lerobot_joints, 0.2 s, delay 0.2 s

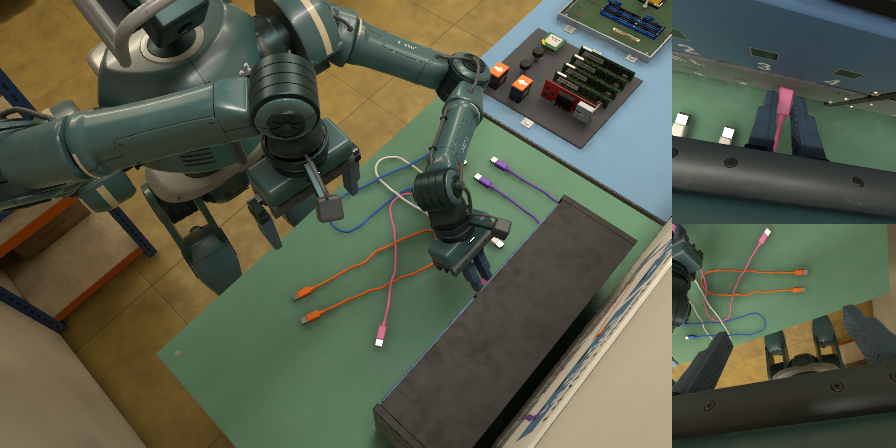R joints 141 8 -109 72 -40 98 -121, 416 -10 1230, 0 0 -100, 0 -100 0, 110. L joints 58 43 -60 108 40 -87 62, 551 212 921, 56 8 -83, 14 -99 0, 15. Torso joints 370. Base. Camera 737 -155 1807, -43 23 -87, 60 79 -9
{"right_j1.pos": 140.7, "right_j2.pos": 8.3, "right_j3.pos": -109.0, "right_j4.pos": 71.9, "right_j5.pos": -39.9, "right_j6.pos": 98.1, "right_j7.pos": -121.5, "right_grip.pos": 100, "left_j1.pos": 58.4, "left_j2.pos": 43.5, "left_j3.pos": -59.6, "left_j4.pos": 108.3, "left_j5.pos": 40.1, "left_j6.pos": -87.4, "left_j7.pos": 61.7, "left_grip.pos": 14, "t1.pos": 370.1, "forward.pos": 0.0, "left.pos": 0.0, "turn_left.pos": 0.0}

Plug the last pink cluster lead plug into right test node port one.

{"right_j1.pos": 140.7, "right_j2.pos": 8.3, "right_j3.pos": -109.0, "right_j4.pos": 72.0, "right_j5.pos": -39.9, "right_j6.pos": 98.1, "right_j7.pos": -121.5, "right_grip.pos": 100, "left_j1.pos": 58.4, "left_j2.pos": 43.5, "left_j3.pos": -59.6, "left_j4.pos": 108.5, "left_j5.pos": 40.1, "left_j6.pos": -87.7, "left_j7.pos": 61.8, "left_grip.pos": 31, "t1.pos": 370.1, "forward.pos": -0.2, "left.pos": 0.0, "turn_left.pos": 0.0}
